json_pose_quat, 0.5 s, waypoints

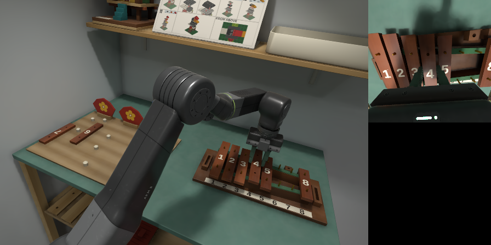R 617 -293 93, 0 0 -100, 4 -100 0, 33. Base. Camera -81 -255 606, 80 30 -51, 40 -91 9
{"arm": {"position": [0.617, -0.293, 0.093], "rotation": [0.002, -1.000, -0.022, 0.000], "gripper": 0.033}, "base": [0.000, 0.000, 0.000]}

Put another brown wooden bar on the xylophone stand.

{"arm": {"position": [0.617, -0.293, 0.083], "gripper": 0.000}}
